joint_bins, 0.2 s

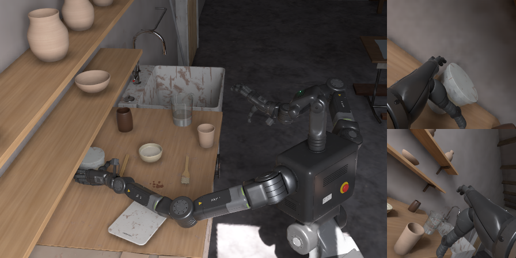R joints 113 43 -94 135 8 -71 95, 499 -40 1146, 80 29 -53, 50 18 85, 96, tips 16 -36 107, 21 130 107, 4 130 108, -13 131 105, -30 123 86. L joints 63 52 -43 47 31 -5 119, 735 595 984, 93 -35 -10, -35 -94 0, 96, tips 15 36 106, 21 -130 107, 4 -130 108, -13 -131 104, -31 -125 83. Torso joints 227. Camera -790 1188 2152, 67 -51 -54, -61 -79 -2

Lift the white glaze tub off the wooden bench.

128 128 128 128 128 128 128 255 128 128 128 128 128 128 128 128 128 128 128 128 128 128 128 137 119 118 111 131 136 126 255 128 128 128 128 128 128 128 128 128 128 128 128 128 128 128 128
